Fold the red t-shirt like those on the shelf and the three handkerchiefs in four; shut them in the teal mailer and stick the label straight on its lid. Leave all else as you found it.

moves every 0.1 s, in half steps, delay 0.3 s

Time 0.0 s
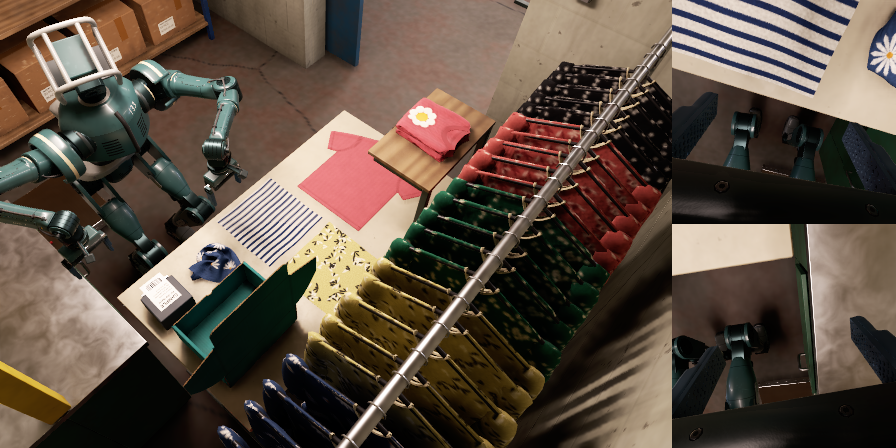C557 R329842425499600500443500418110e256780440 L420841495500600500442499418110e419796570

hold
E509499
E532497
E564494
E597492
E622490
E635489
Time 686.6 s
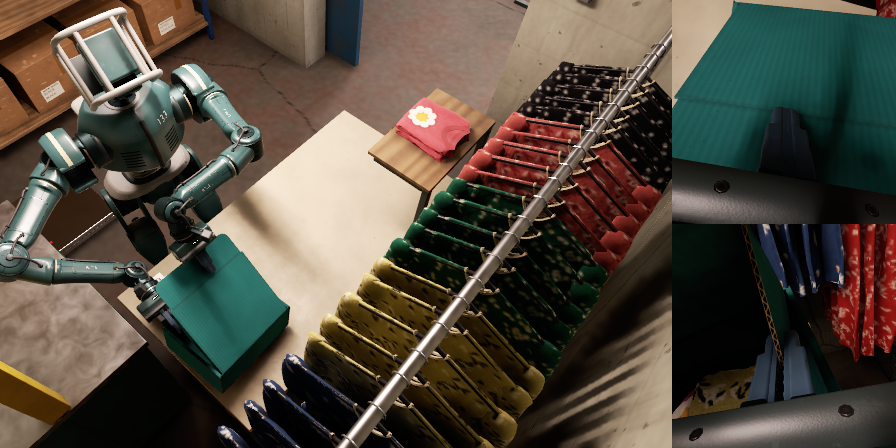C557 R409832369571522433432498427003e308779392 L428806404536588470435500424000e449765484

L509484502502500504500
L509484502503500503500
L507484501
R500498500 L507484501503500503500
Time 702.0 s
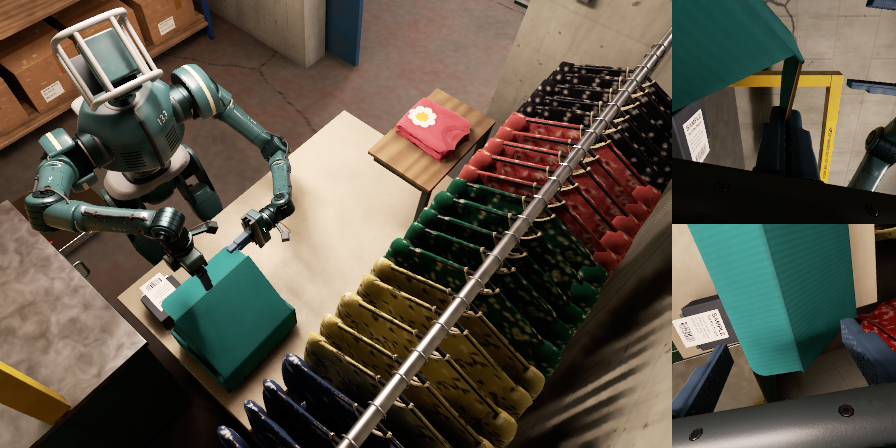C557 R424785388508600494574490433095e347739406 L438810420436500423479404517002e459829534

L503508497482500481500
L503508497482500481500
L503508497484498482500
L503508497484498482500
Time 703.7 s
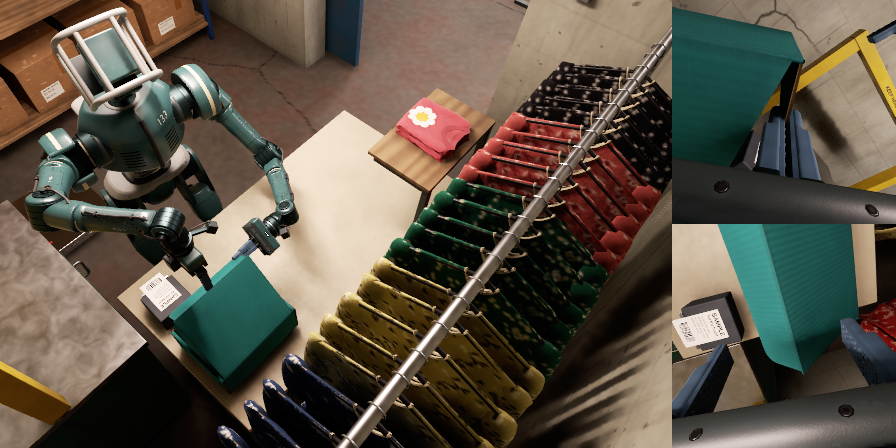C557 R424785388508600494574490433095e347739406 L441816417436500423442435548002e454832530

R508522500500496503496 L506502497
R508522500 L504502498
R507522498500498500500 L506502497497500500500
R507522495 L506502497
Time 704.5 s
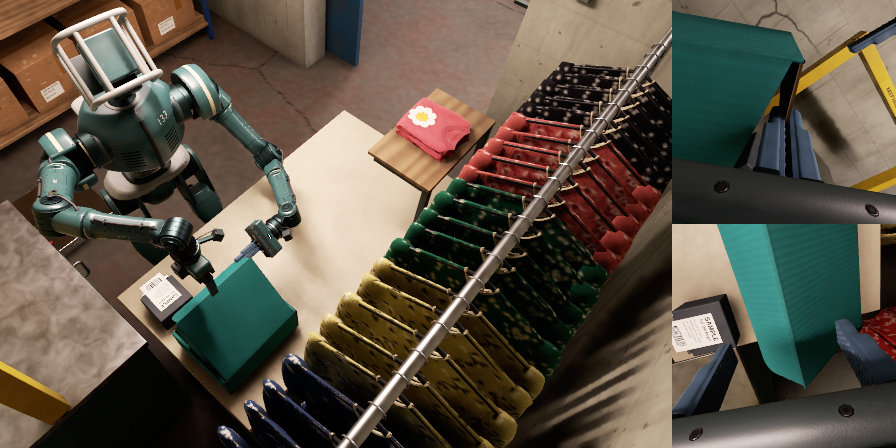C557 R427794386507600494576491436087e350744405 L443817416436500423442435548002e454832528

R507520498 L504500496
R504512498
L500498500
R500500500
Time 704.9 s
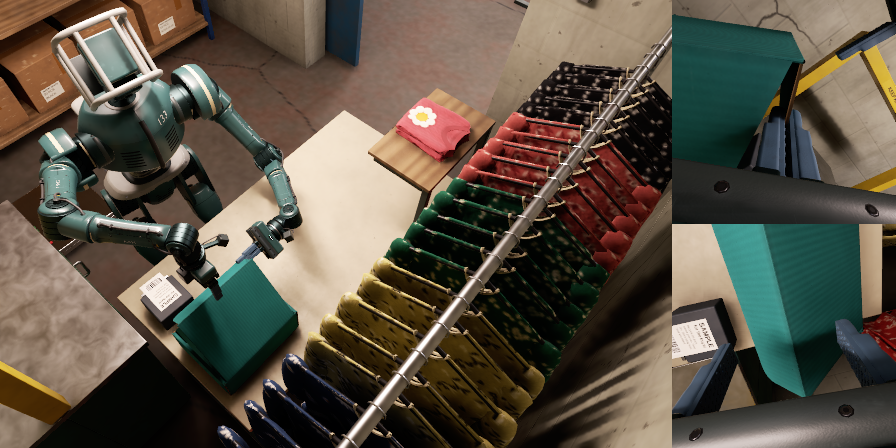C557 R429799386507600494576491436087e352747405 L444817415436500423441435549002e454831526

hold
hold
R500512500501500501497e506500503
R503526500503500503500
R503530500504500504500
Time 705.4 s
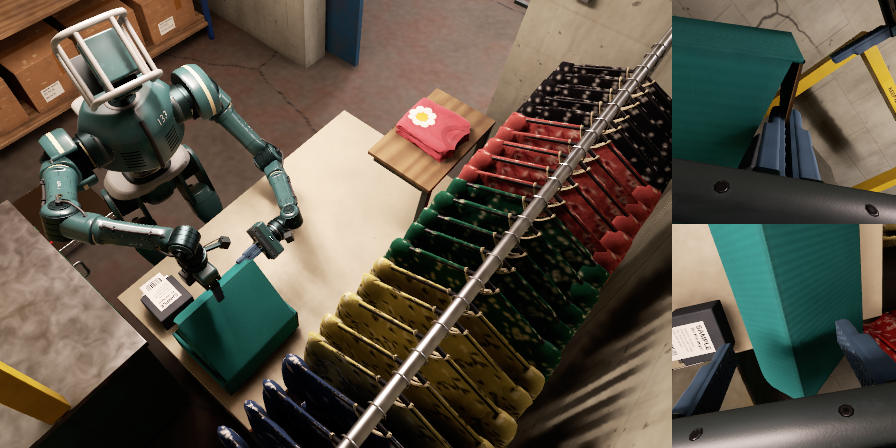C557 R429800386507600494576491436087e352747405 L444817415436500423441435549002e454831526

R501532499504500504500
R503530497503502503500
R504530498503500503497
R503530500502500504500
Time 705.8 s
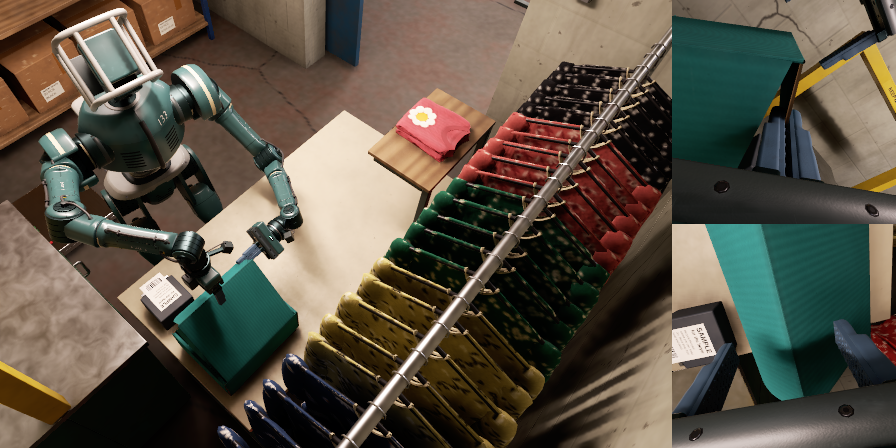C557 R430807386504600497576495435084e354750405 L444817414436500423441435549002e454832526

R500532500502500504492
R500530500
R501528499
R501516499
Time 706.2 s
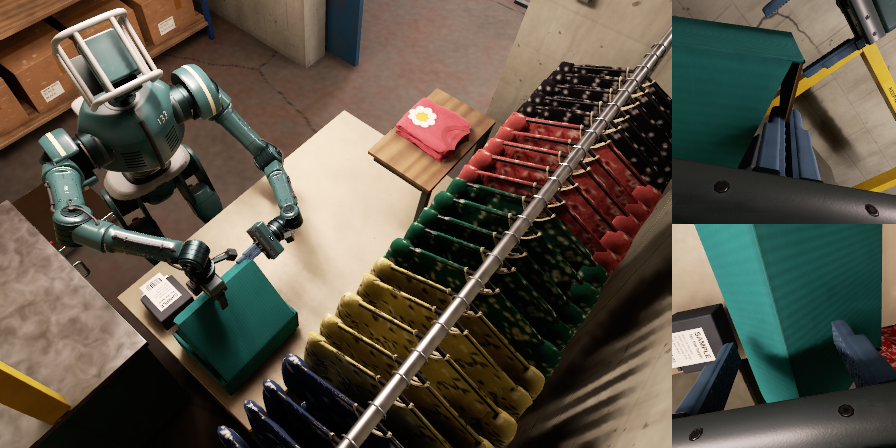C557 R430813386501600499576498435073e357754405 L444817415436500423441435549002e454832526

hold
hold
R499500501500500500497
hold
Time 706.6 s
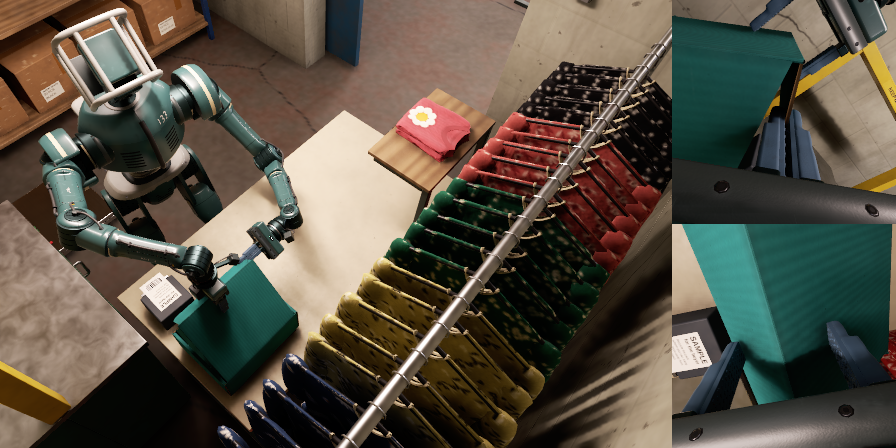C557 R430817385501600499576498435073e357756404 L444817415436500423441436549002e454832526

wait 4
R501500499501500499495
R503502497
hold
hold
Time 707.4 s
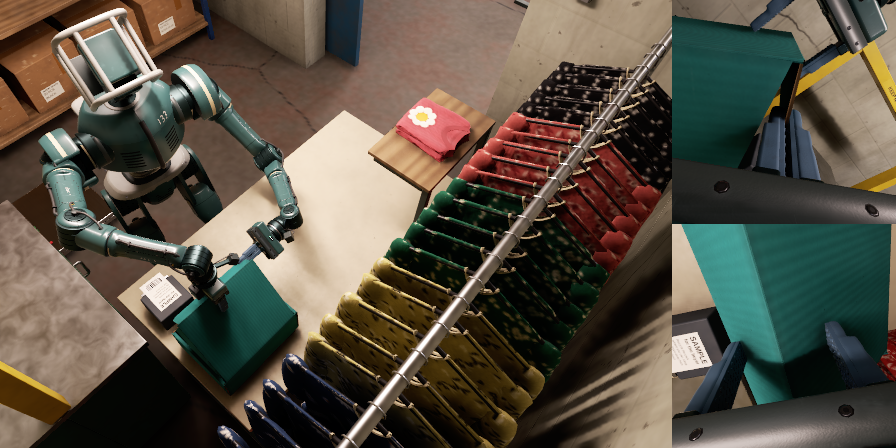C557 R430817385501600499576498435070e357756404 L444817415436500423441436549002e454831526

R501504499500500500497
hold
R501504499500500500490 L500498500
R501504499500500500490
R500510497500500500505
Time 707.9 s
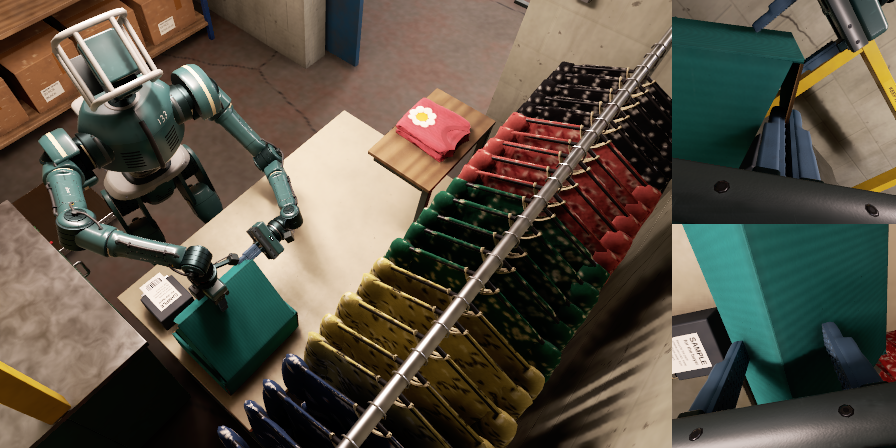C557 R431817385502600499576498435065e357756404 L444817415436500423441436549002e454832526

L500496500499500501511
Le506494503
hold
hold
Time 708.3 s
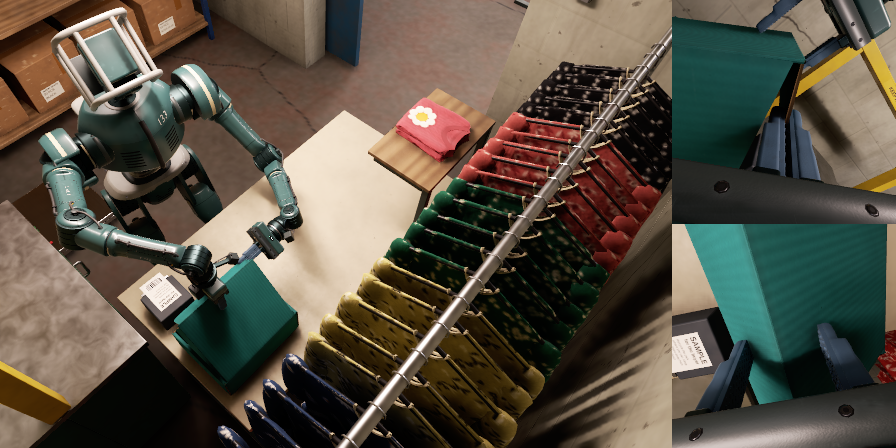C557 R431817385502600499576498435065e357756404 L444817415436500423441436549003e454832526

hold
R501500499500500500500 L501500499
hold
hold
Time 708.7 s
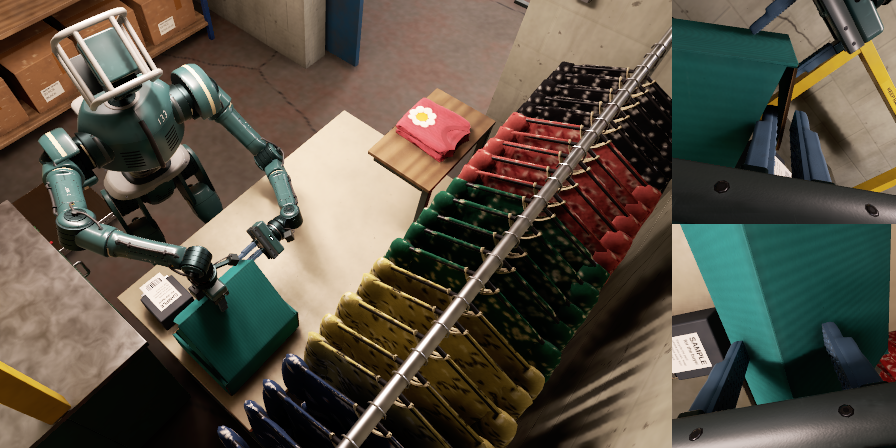C557 R431817385502600499576498435065e357756404 L444817415436499423441436549013e455831527

L500500500
hold
hold
hold
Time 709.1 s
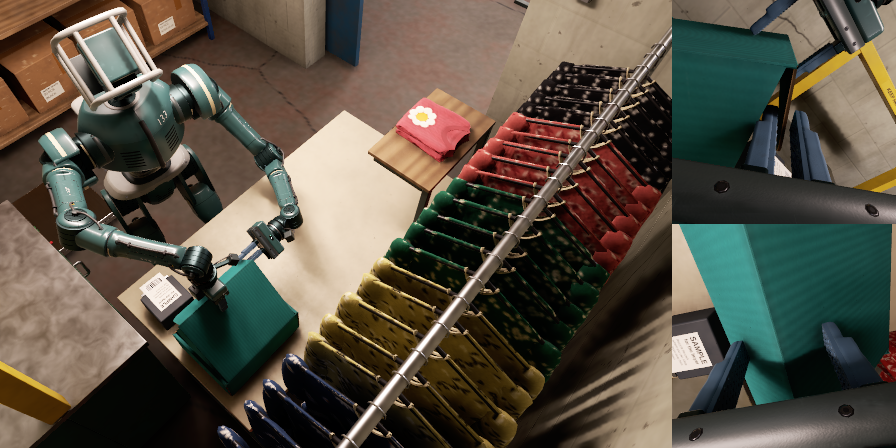C557 R431817385502600499576498435065e357756404 L444817415436499423441436549013e455831527

L506500511
L511500524501500499500
L520500532
L529500537
L535500545
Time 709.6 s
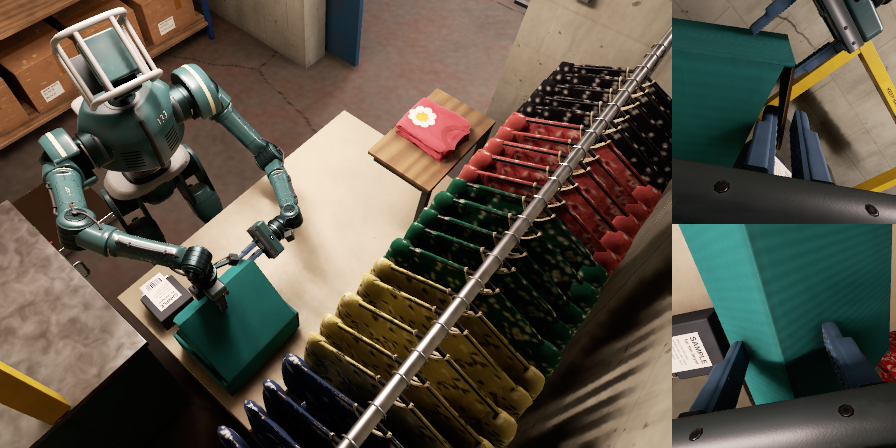C557 R431817385502600499576498435065e357756404 L445816416436499423441436549013e455831529

L535498545
L524498527
hold
hold
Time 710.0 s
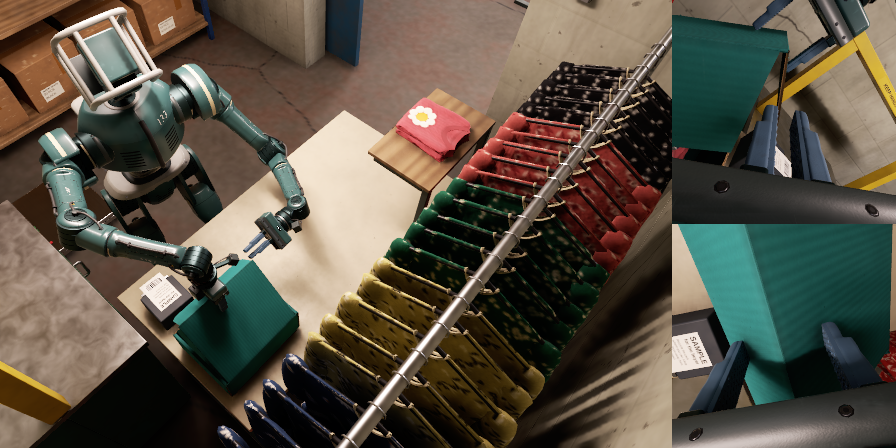C557 R431817385502600499576498435065e357756404 L451816425436500423441436549013e457831536

hold
hold
hold
hold
L500502497
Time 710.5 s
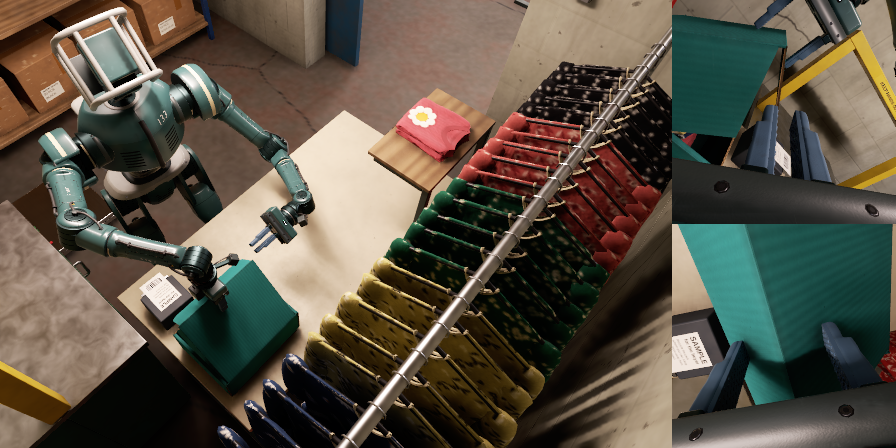C557 R431817385502600499576498435065e357756404 L453816427436500423441436549013e458831537

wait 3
R501508499500500500514
R503514497499500499525
R503516497
R503514497499502499503
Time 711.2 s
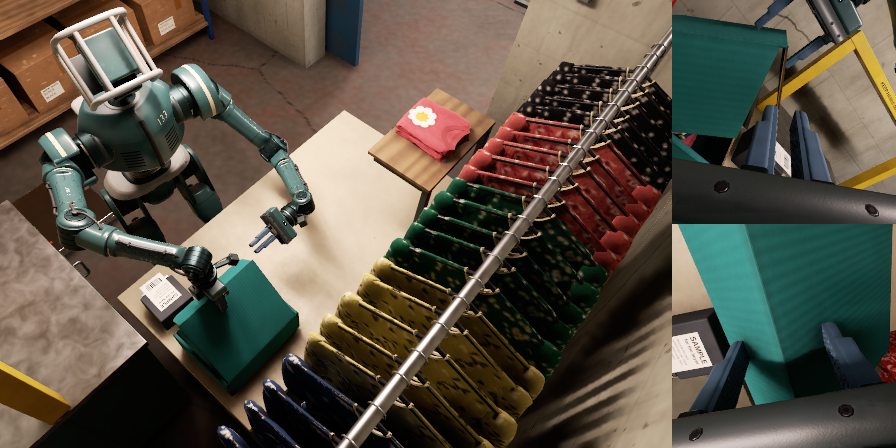C557 R431817385502600499576498435066e357756404 L453816427436500423441436549013e458831537

R503512497
R504512498499500499500
R504510498496500496500
R504508498494500492495
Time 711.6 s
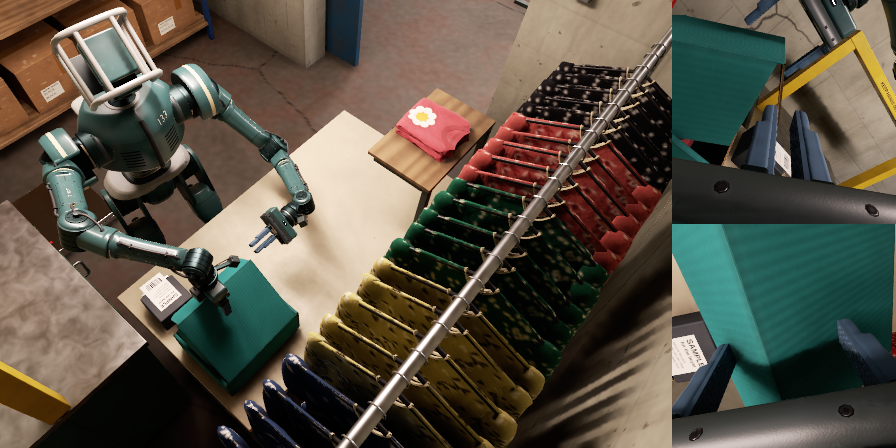C557 R431820385502600499576498435083e358757404 L453816427436500423441436549013e458831537

R504504496492500490500
R504504496493500493494 L500500500
R504504496493500493500
R507504495494500492500
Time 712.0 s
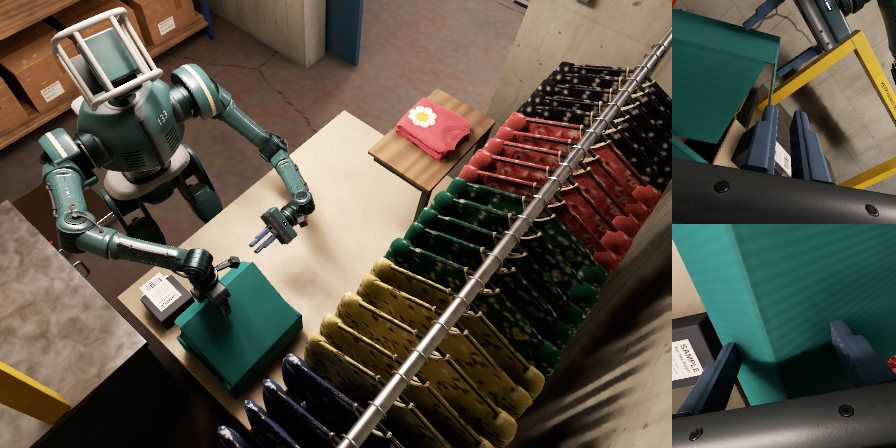C557 R431821385506600496576493435078e355757403 L453816427436500423441436549013e458831537

R504504496494500492500
R504504496494500492500
hold
hold
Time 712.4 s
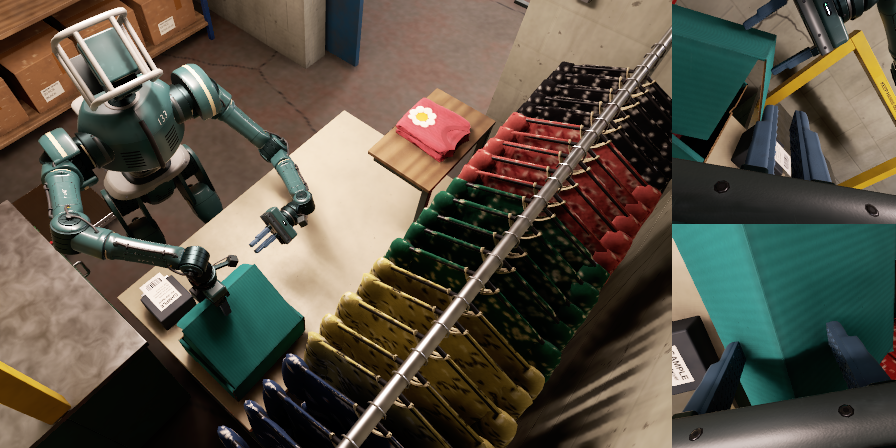C557 R432822384511599491575486435072e353757401 L453816427436500423441436549013e458831537

hold
hold
hold
hold
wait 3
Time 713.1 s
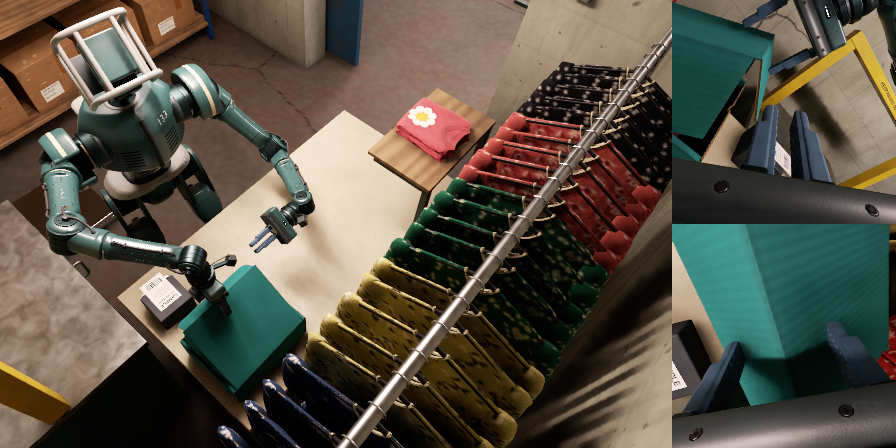C557 R433822384513599489575483436072e352756401 L453816427436500423441436549013e458831537

hold
R501500499
Re500498503 L500498500e507502501
R501500499499500499500e499504504 Le510508501
Re497512503 Le508514500
Re497516503 Le510518498
Re499518504 Le511522497
Re499520504 Le511524497
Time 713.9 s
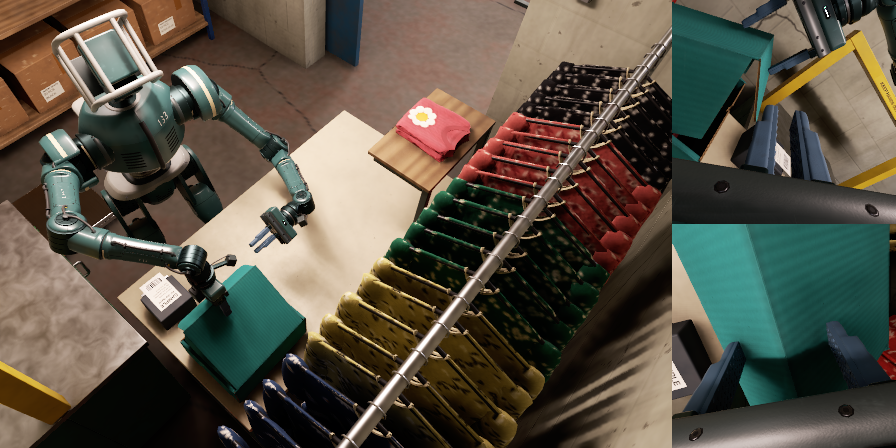C557 R433822383514598489575482436072e352758402 L453816427436500423441436549013e459833537

Re499522504 Le511524497
Re500522506 Le513524495
R500500500e500524506 Le513526495
Re500524506 Le513526495
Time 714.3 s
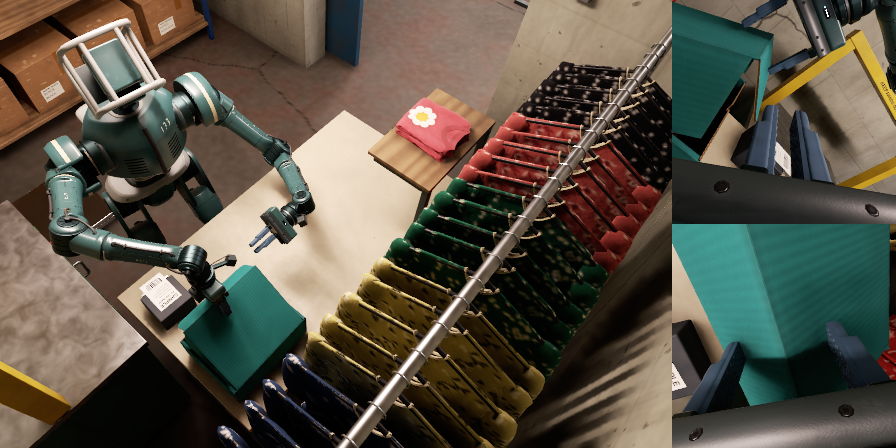C557 R433822383514598489575482436072e352762403 L453816427436500423441436549013e461838537

Re502526507 Le511524494
Re502524507 L500500500e511524494
R500502500e503524508 Le511524494
Re502522507 L500502500e511520494
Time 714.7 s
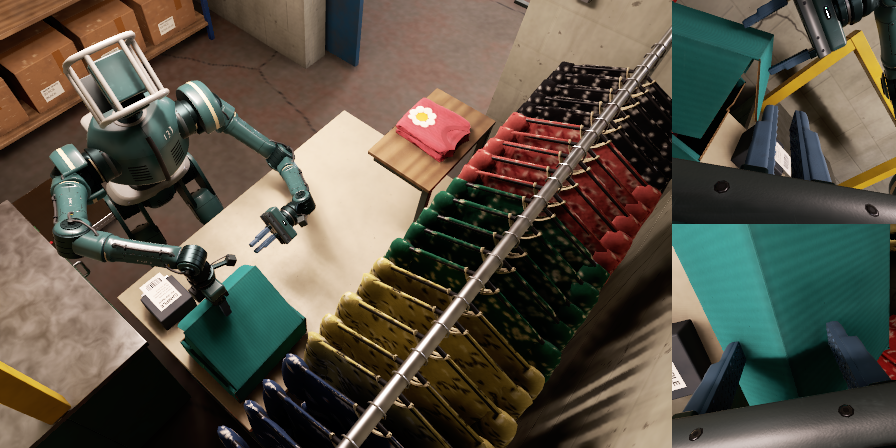C557 R433822383514598489575482436072e352767404 L453816427436500423441436549013e464843535

Re503518506 Le508516494
Re503514506 Le504512496
R501502499
Re501508501 L501502499e503506497
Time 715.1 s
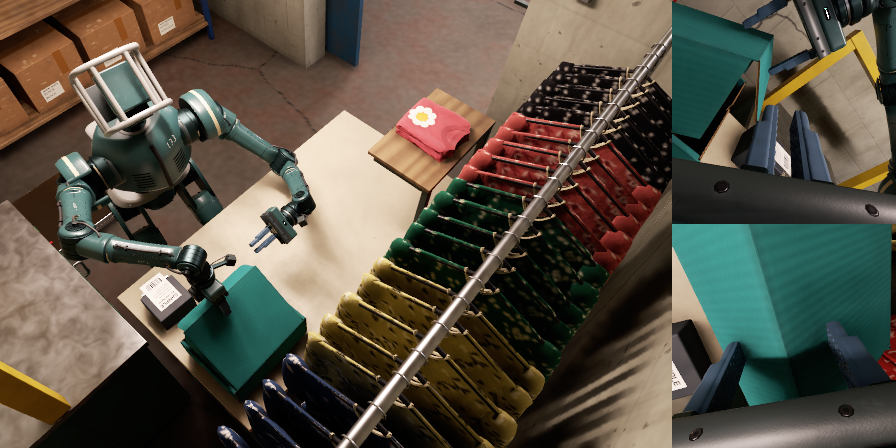C557 R433822383514598489575482436072e352772406 L453816427436500423441436549013e466848534

hold
hold
hold
hold
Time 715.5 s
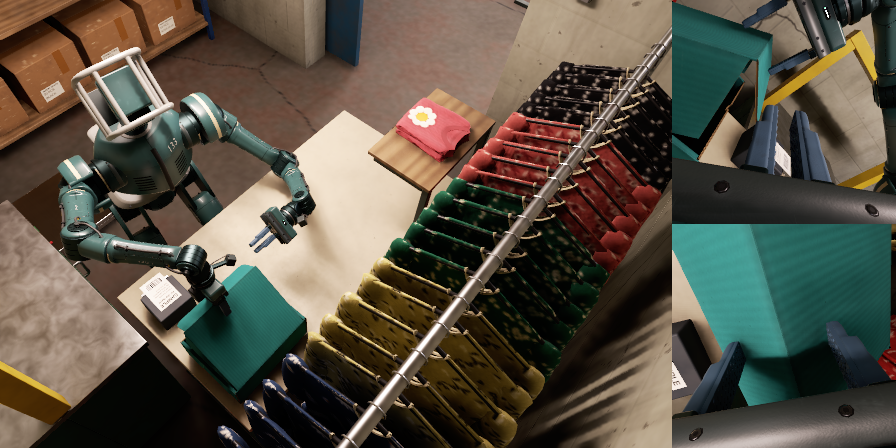C557 R433822383514598489575482436072e352774406 L453816427436500423441436549013e467849534

L500502500
hold
Le506492505
Le521474519
L500500500e531458528
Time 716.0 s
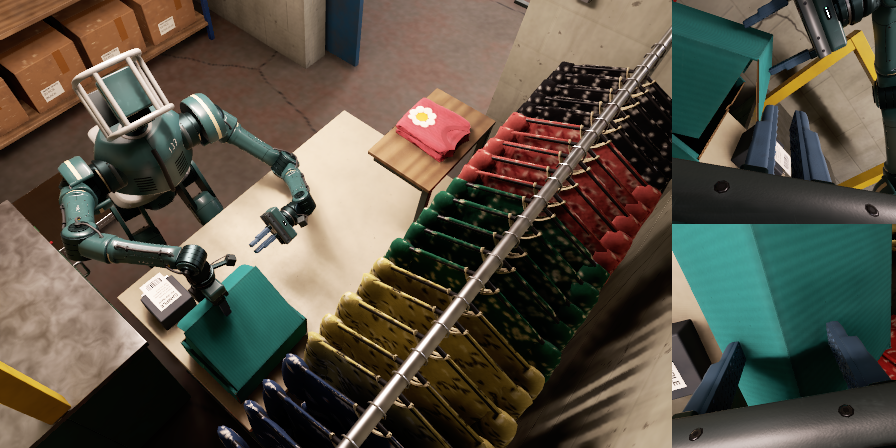C557 R433822383514598489575482436072e352774406 L453816427436500423441436549013e467849534

Le531452528
Le528450526
L501502501501500501500e526450521
Le523450516
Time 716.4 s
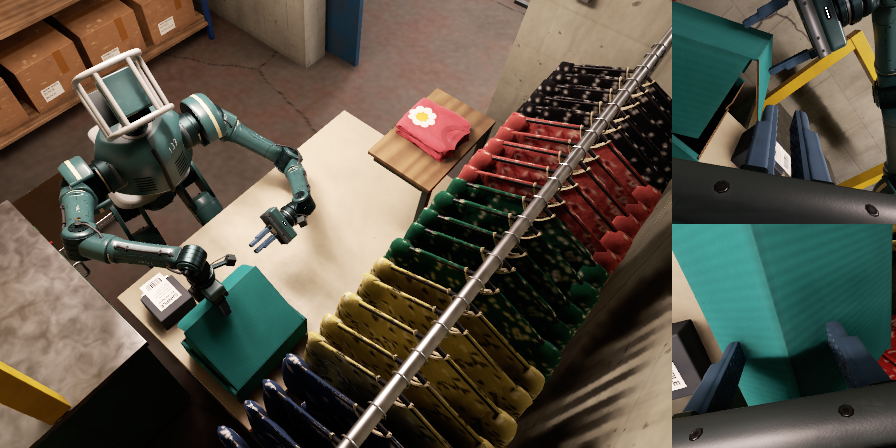C557 R433822383514598489575482436072e352774406 L453816427436500423441436549013e472841539

Le519450515
Le516452512
Le515454508
Le513454506
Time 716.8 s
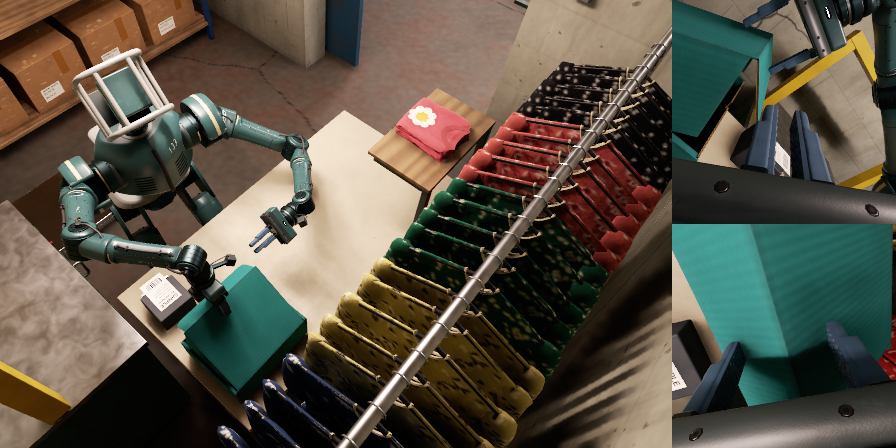C557 R433822383514598489575482436072e352774406 L453816427436500423441436549013e477830543

Le509464505
hold
L500500500
hold
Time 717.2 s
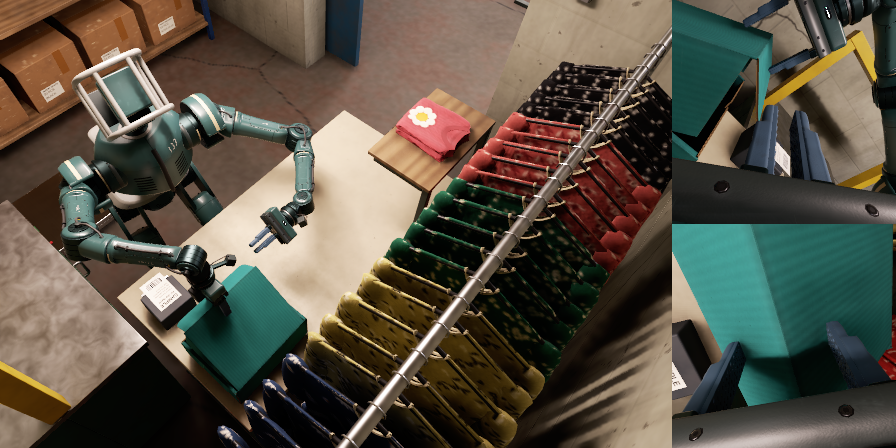C557 R433822383514598489575482436072e352774406 L453816427436500423441436549013e480821545

hold
hold
R499500501499500501514 L515510492495496487487
R497496503 L529516486490494475500e498508490
R496494504 L536518484492492471500e497514489
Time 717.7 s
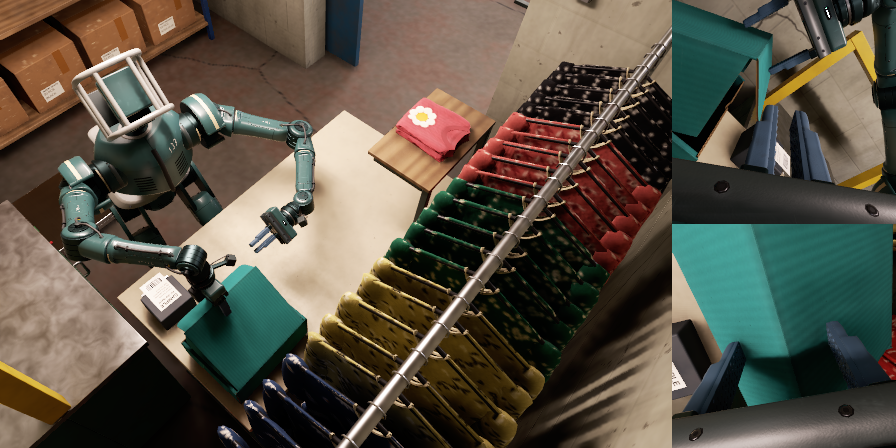C557 R433822383514598489575482436072e352774406 L453816427436500423441436549013e480821545

R496494504 L536518484492492471500e495516490
R494494503 L535518483489492471500e495516487
R494494503 L536518481489492471500e495516487
R496494504 L537520483490490469500e497512492
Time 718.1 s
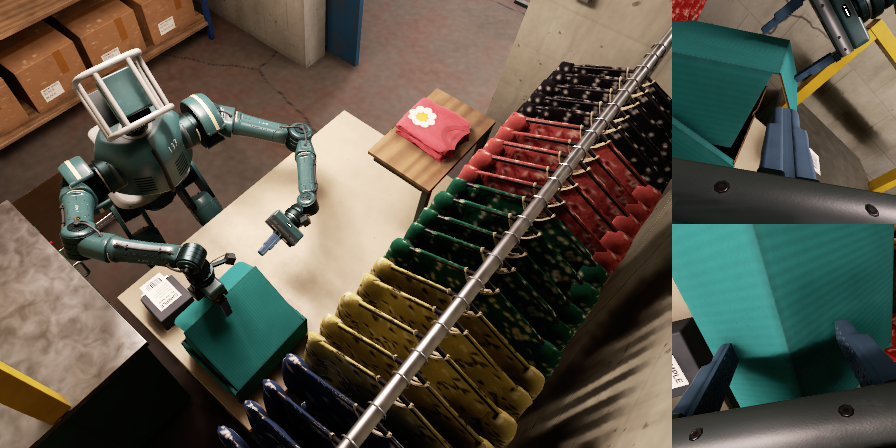C557 R432821384513598488575482436086e351773406 L460820424441508419427453549000e480823542

R495492506 L536518484490490469500e498504493
R495492506 L536516484490492472500
R494492503500500500510 L536516484490492472500
R494494503 L535518483490492469500
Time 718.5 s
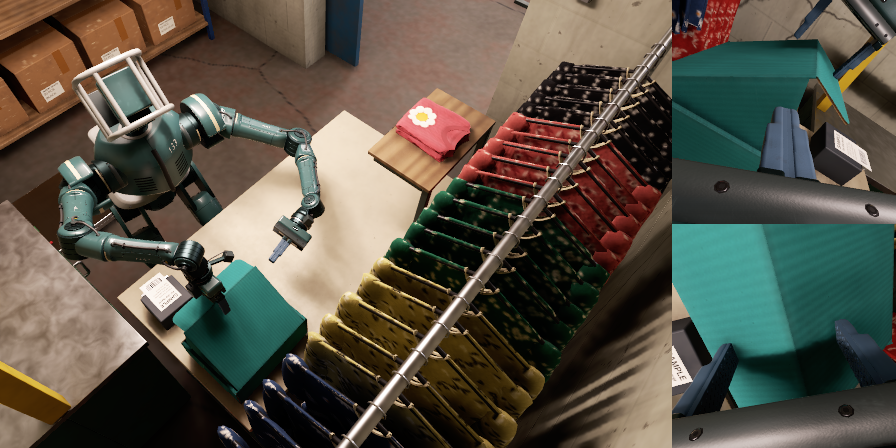C557 R431819385513598488575482436086e350772406 L468824420449513415415475547000e479826540

R496494504 L536518481490490472500
R499492507 L537524471498488485500
R502490510501500501500 L539532460505486494500
R502490510 L540534456508484497500
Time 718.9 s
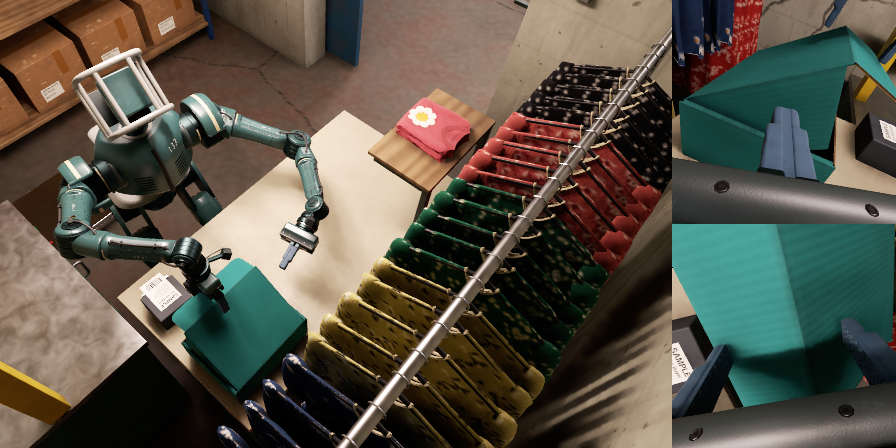C557 R430818386513598488575482436096e349771406 L476828416458517411409498542000e478827538

R502490510500500503500 L539536457507484498500e494494462
R502490510 L539534457507484498500
R503490511501500501500 L540534456507484498500
R503490511 L539534457508484497500
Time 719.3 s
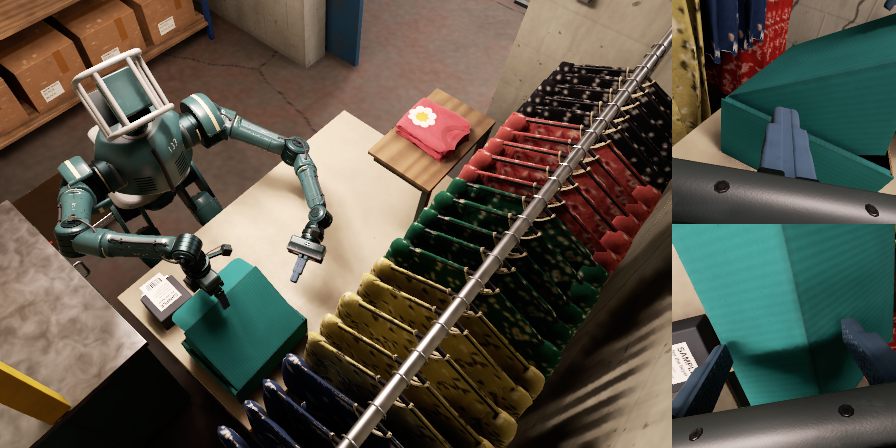C557 R430815388512599489575484436096e350770407 L484835407469522408405499532000e477827529

R503490511501500501500 L539534457507484495500
R505490513 L538532459506486497500
R509492517501500501500 L531532460506488500500
R523496529503500503500 L515522462504492498500
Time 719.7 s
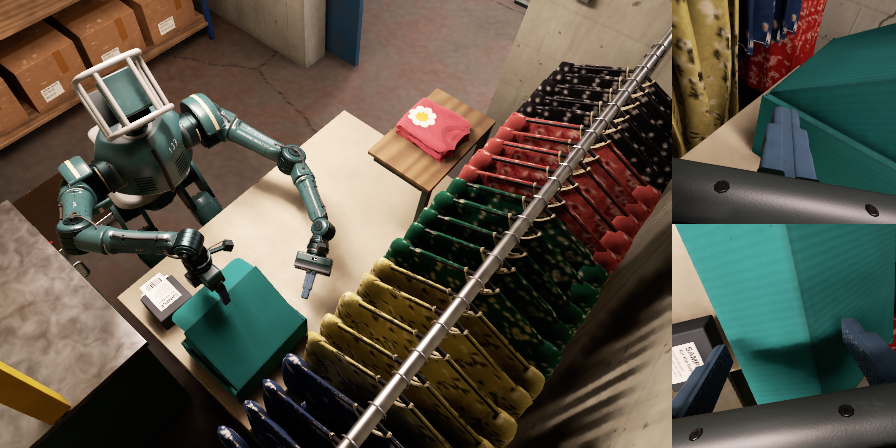C557 R431813391511599490575485436096e351769408 L493843398480528406402500521000e473826518

R536500544 L501514466
R541502551502500504500 L497512468
R542502549e545498533 L494512468
R542502549501500501500e544498535 L493510466
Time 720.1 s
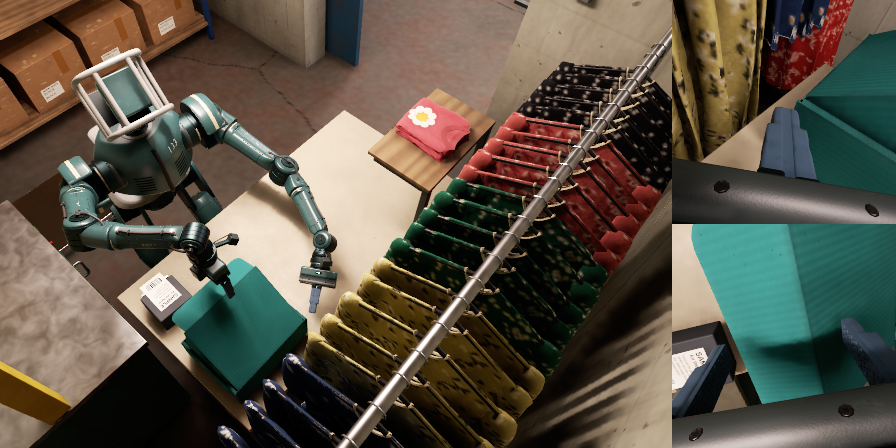C557 R436812397510599491575487436096e357769411 L497848390485531406401500515000e468826507

R539500546501500501500e540502534 L494510471
R523502529e526504521 L495508482
R508500510
hold
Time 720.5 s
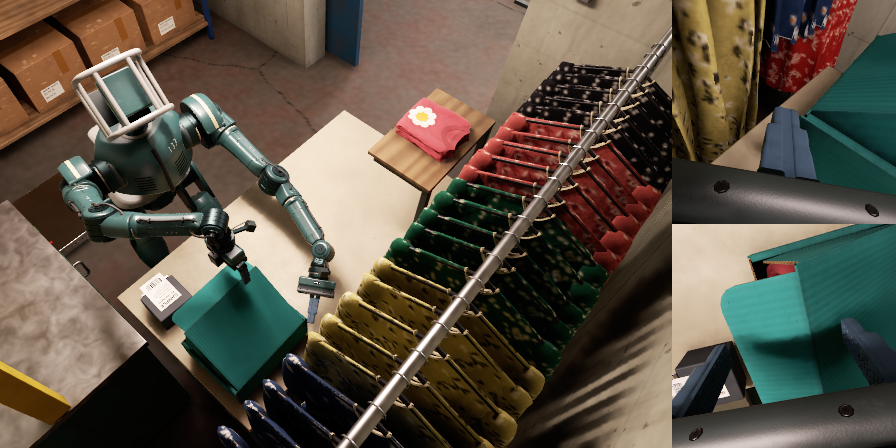C557 R445812408508599492576489435096e366769419 L495851383485531406401500515000e459823494

R500500500
hold
hold
hold
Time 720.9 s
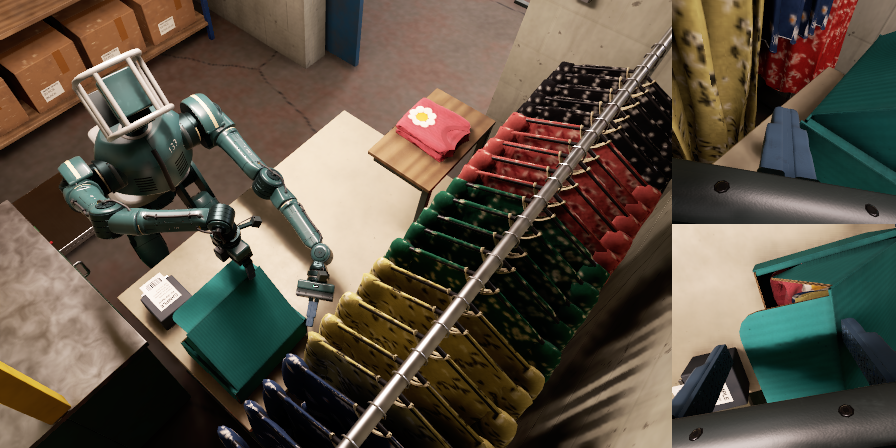C557 R446812409508599492576489435096e367769420 L495851382486531406401500515000e458822493

hold
hold
R499500499 L500500503
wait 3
R503482503500500497494
R507468504497500494500
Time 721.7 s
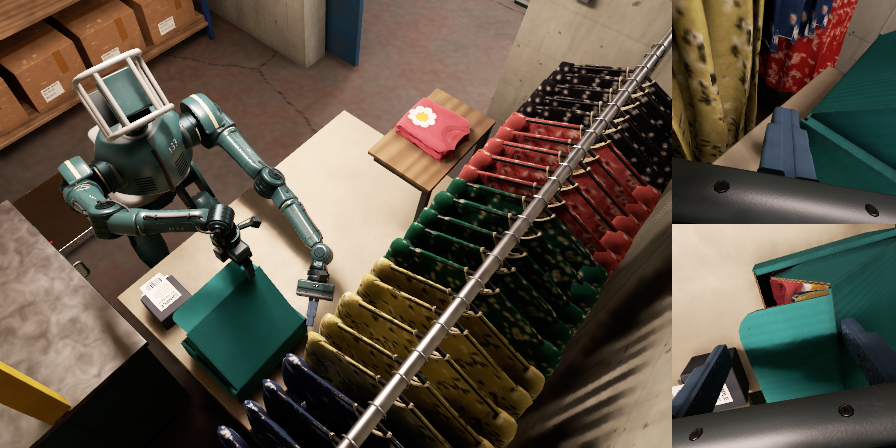C557 R445812409508599492576489435096e367769420 L495851383486531406401500515000e459823494

R514470502497500494493
R522482496498500496500
R531494490
R535504488
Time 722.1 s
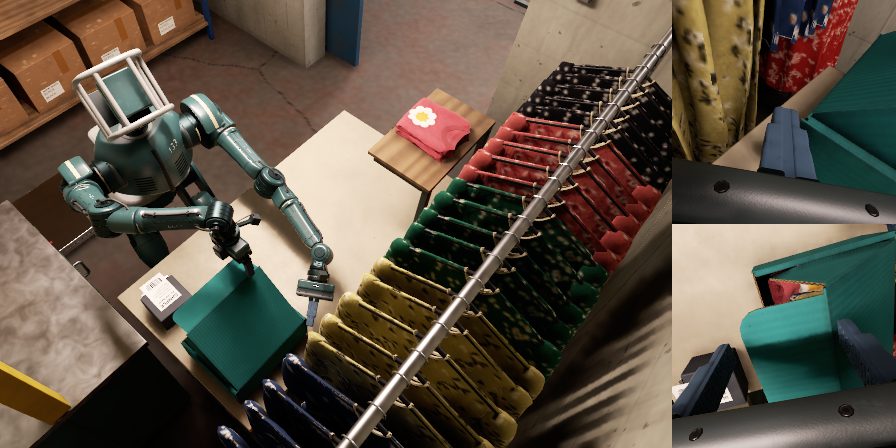C557 R446808409510599491575486436086e368768421 L495851382486531406401500515000e459823494

R528518490
R517526494
R507520495
hold
